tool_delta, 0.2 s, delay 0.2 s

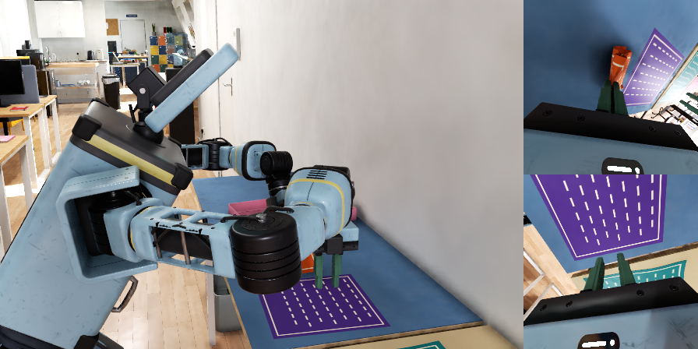R 129 485 959, -1 100 -1, 99 1 17, 24. L 71 520 1283, 17 87 -47, 30 -50 -82, 2. Base. Camera 589, 0 26 97, 100 1 0

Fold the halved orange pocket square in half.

R500500500500500500500 L500445505479500500501
